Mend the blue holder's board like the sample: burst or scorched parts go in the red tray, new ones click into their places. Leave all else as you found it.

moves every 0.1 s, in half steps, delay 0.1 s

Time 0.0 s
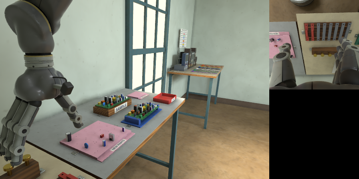C516 R447562353500600500444500417152t500408676i530590678m500590678r470590678e521428342

hold
Ri500503499r500503499
Ri500513494r500513494
Ri500520490r500520490
Ri500528483r500528483
Ri500522485r500522485
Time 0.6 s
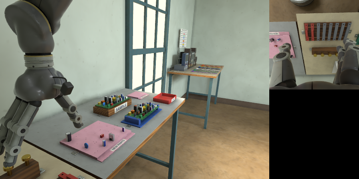C516 R448562353500600500444500417152t500408676i530606671m500590678r470606671e521428342

Ri500512491r500512491
Ri500506495r500506495
Ri500503497r500503497
hold
Ri500503498r500503498 B500500495
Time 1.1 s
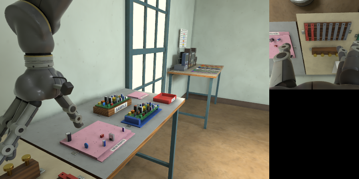C516 R448562353500600500444500417152t500407676i530622659m500590678r470622659e521428342

Ri500504496r500504496 B500500483
Ri500503497r500503497 B500500466
R501500504i500501499r500501499 B500500451
R502500507 B500500441
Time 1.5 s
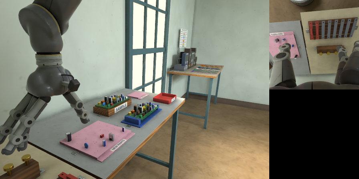C516 R450562365500600500438500422152t500407676i530625657m500590678r470625657e522428346

B500500435
B501500433
B501500436
B500500444
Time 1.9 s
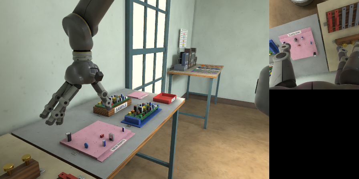C516 R463562396500600500424500435152t500407676i530625657m500590678r470625657e529428363

B500500456
R500498496 B500500471
B501500486
R496500496 B507500490
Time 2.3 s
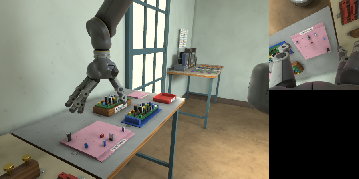C516 R473562413500600500416500445152t500407676i530625657m500590678r470625657e536427374

B520500482
R501502506 B534499467
B546498455
B554498448
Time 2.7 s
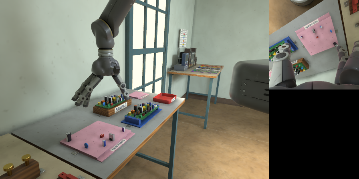C516 R474562426500600501414500450152t500407676i530625657m500590678r470625657e535427385

B557497445
R500500500 B555497444
B550498452
B541498462
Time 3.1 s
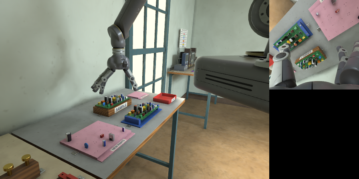C516 R484563474500600500406500467152t500407676i530625657m500590678r470625657e536428418

B528499472
B513500488
R499496492
hold
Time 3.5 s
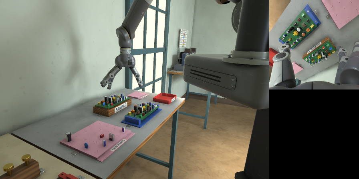C516 R490563491500600499404500473152t500407676i530625657m500590678r470625657e539428435

hold
R502502504
hold
hold
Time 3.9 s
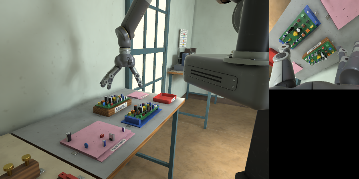C516 R490562490500600500404500473152t500407676i530625657m500590678r470625657e538428434

hold
hold
hold
E513499
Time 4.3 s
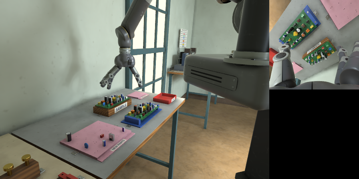C516 R490562490500600500404500473152t500407676i530625657m500590678r470625657e538428434

E540497
E574494
E605492
E625490
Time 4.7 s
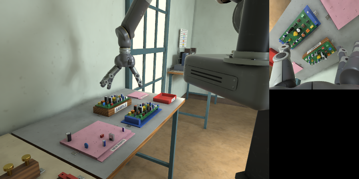C516 R490562490500600500404500473152t500407676i530625657m500590678r470625657e538428434

E629490
E618491
E591493
E555495
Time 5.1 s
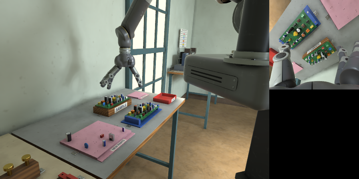C516 R490562490500600500404500473152t500407676i530625657m500590678r470625657e538428434

hold
hold
hold
hold
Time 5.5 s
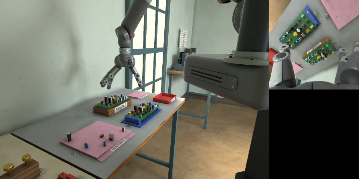C516 R490562490500600500404500473152t500407676i530625657m500590678r470625657e538428434

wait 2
R515506506502492501500t500504500m500496500
R529512513505482503500t500512500m500488500
R546520520509466505500
R555524525511452506500t500510499m500490499
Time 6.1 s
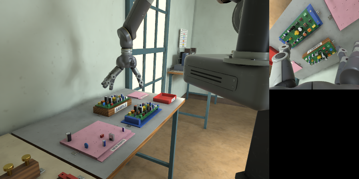C516 R493564492499600502406500467149t500412677i530625657m500585679r470625657e540427436

R562526528513442509500t500508499m500489499
R567528531514436512500t500507500m500489500
R565526528512442511500t500507500m500488500
R556524523510454512500t500507500m500487500
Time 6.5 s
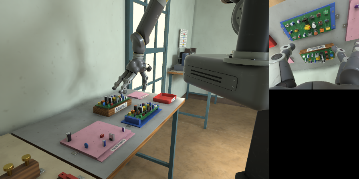C516 R506570498491599509429500430123t500424676i530625657m500570678r470625657e554426442

R540518519505470507500t500507500m500488500
R527510512503484504500t500508499m500488500
R513506505t500508499m500488500
Rt500509500m500488500
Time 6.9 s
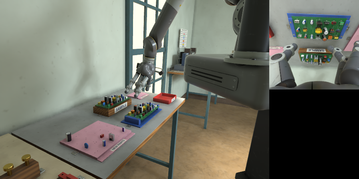C516 R515573502483598511448500415103t500431676i530625657m500557678r470625657e567428449

Rt500509500m500488500
Rt500510500m500488500
Rt500510500m500488500
Rt500510500m500488500
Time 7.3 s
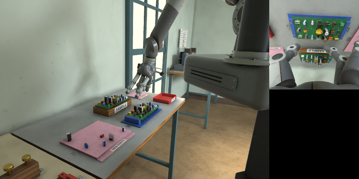C516 R516574502482598511449500414077t500441676i530625657m500541678r470625657e568428449

Rt500512500m500488500
Rt500512500m500495500
Rt500512500m500495500
Rt500512500m500496500
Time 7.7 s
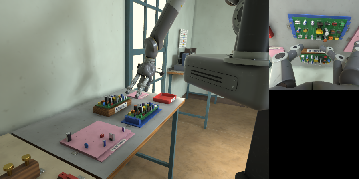C516 R516574502482598511449500414051t500454676i530625657m500528678r470625657e568428449

Rt500512500
Rt500512500m500498500
Rt500504499i500499501m500493498r500499501
Rt500501500i500501500m500499500r500501500
